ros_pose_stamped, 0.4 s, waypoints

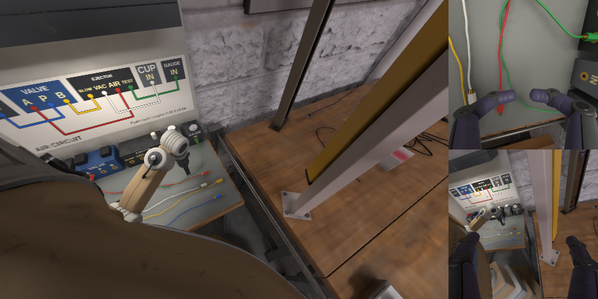R 241 -256 544, 45 78 -44, 76 -59 -27, 126, tips 0 -74 146, 0 74 147. L 334 371 89, 17 22 -96, 51 81 28, 17, tips 0 17 130, 0 -16 131. Base. Head 27 51. Camera 80 33 671, 56 29 -78, 45 -89 0
right_pose: {position: {x: 0.2414, y: -0.2556, z: 0.5438}, orientation: {x: -0.790, y: -0.307, z: -0.415, w: 0.330}}
right_gripper: {position: 0.1261}
right_thumb: {thumb_x: 0.0000, thumb_y: -0.0744, thumb_z: 0.1461}
right_index: {index_x: 0.0000, index_y: 0.0737, index_z: 0.1467}
left_pose: {position: {x: 0.3335, y: 0.3707, z: 0.0887}, orientation: {x: 0.278, y: 0.950, z: 0.132, w: 0.053}}
left_gripper: {position: 0.0165}
left_thumb: {thumb_x: 0.0000, thumb_y: 0.0167, thumb_z: 0.1303}
left_index: {index_x: 0.0000, index_y: -0.0164, index_z: 0.1311}
base: {forward: 0.0000, left: 0.0000, turn_left: 0.000}
head: {pan: 0.472, tilt: 0.888}

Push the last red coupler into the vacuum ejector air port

right_pose: {position: {x: 0.2414, y: -0.2557, z: 0.5437}, orientation: {x: -0.790, y: -0.307, z: -0.416, w: 0.330}}
right_index: {index_x: 0.0000, index_y: 0.0736, index_z: 0.1467}
left_pose: {position: {x: 0.3824, y: 0.3062, z: 0.0630}, orientation: {x: 0.411, y: 0.904, z: 0.058, w: 0.105}}
left_thumb: {thumb_x: 0.0000, thumb_y: 0.0166, thumb_z: 0.1303}
left_index: {index_x: 0.0000, index_y: -0.0165, index_z: 0.1311}
base: {forward: 0.0001, left: 0.0002, turn_left: 0.000}
